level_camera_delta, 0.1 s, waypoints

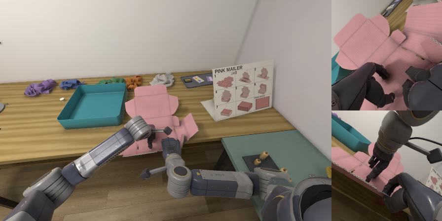R 0 564 333, -6 91 41, -11 -42 90, 0, tips 14 40 121, 22 53 123, 6 54 121, -9 40 60, -21 40 54. L -72 583 388, 1 99 -10, -4 -10 -99, 47, tips 15 -17 124, 24 -78 126, 6 -79 126, -10 -40 66, -21 -39 59. Base. Head -10 43. Camera 604, 0 69 73, 100 0 0

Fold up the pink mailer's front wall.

R499505509492500498500t502502500i501503501m500503502r500501497l500500498 L501511496496500501497t500500500i500503499m500504501r500500500l500500500 B500500500 E495501
